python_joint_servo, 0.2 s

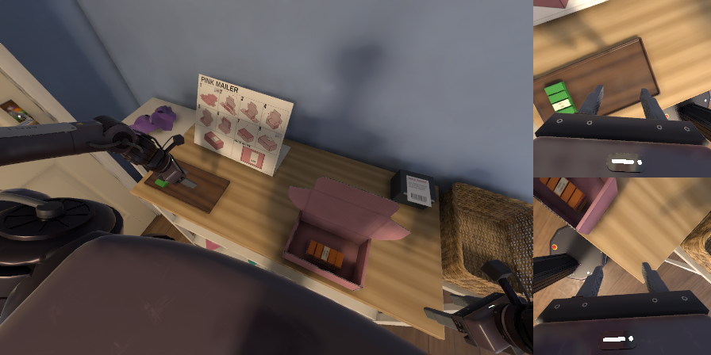R joints 88 105 -102 139 -66 -7 77, 297 -318 174, 17 18 -97, 70 -72 -1, 65. L joints 53 102 -85 111 -39 3 72, 366 454 109, 30 -16 -94, -45 -89 1, 62. Torso joints 799. Base. Camera 117 31 699, 51 24 -82, 42 -91 0
right.servo_j([1.534, 1.838, -1.775, 2.432, -1.160, -0.116, 1.343])
right.gripper.move(0.065)
left.servo_j([0.925, 1.782, -1.477, 1.946, -0.689, 0.047, 1.252])
left.gripper.move(0.062)
torso.move(0.799)
base.move(0.000, 0.000, 0.000)

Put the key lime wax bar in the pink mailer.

right.servo_j([1.535, 1.837, -1.775, 2.432, -1.160, -0.116, 1.344])
left.servo_j([0.916, 1.781, -1.475, 1.806, -0.672, 0.074, 1.376])
